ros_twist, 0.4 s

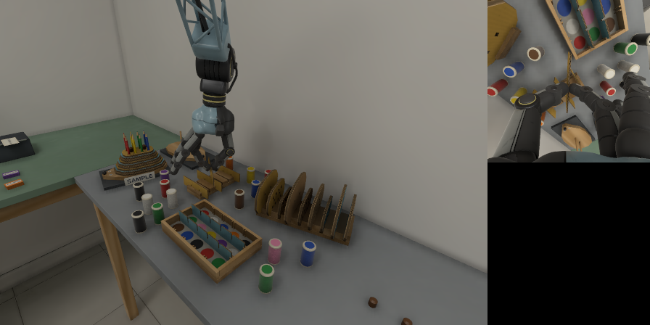R 770 113 131, -5 7 -100, -76 64 8, 0, tips 0 -12 175, 30 104 172, 0 9 177, -30 103 173. Base. Camera 291 -358 477, 72 53 -45, 60 -80 2

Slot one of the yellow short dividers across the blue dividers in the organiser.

twist: {linear: {x: -0.108, y: -0.077, z: 0.001}, angular: {x: 0.02, y: -0.02, z: -0.70}}
gripper: {position: 0.000}
thumb: {thumb_x: 0.000, thumb_y: 0.000, thumb_z: 0.000}
index: {index_x: 0.000, index_y: -0.007, index_z: 0.004}
middle: {middle_x: 0.000, middle_y: 0.000, middle_z: 0.000}
ring: {ring_x: 0.000, ring_y: -0.003, ring_z: 0.001}
cmd_vel: {linear: {x: 0.000, y: 0.000}, angular: {z: 0.000}}
